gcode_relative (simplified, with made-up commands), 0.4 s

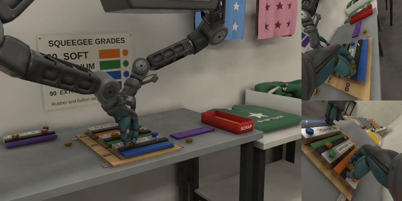R 282 -37 901, 1 0 -100, -20 98 -1, 30, tips 15 24 124, 24 69 125, 7 69 125, -10 40 65. L 60 87 901, 1 1 -100, -50 87 0, 17, tips 15 -32 124, 23 -65 125, 6 -62 125, -10 -41 58. Base. Camera -773 578 1236, 80 -56 -21, -58 -82 -3

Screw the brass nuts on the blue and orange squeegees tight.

T1 G91 G1 X0.2 Y-0.1 Z-0.1 A0.4 B-0.1 C31.9 S27.5
T1 M100 (thumb) 0.7 2.0 0.0
T1 M100 (index) 0.0 -2.0 0.0
T1 M100 (middle) 0.0 -2.9 0.0
T1 M100 (ring) 0.0 -0.2 1.2
T2 G91 G1 X0.6 Y-0.6 Z0.0 A0.2 B-0.1 C-31.9 S1.8
T2 M100 (ring) -0.5 -0.9 -1.2
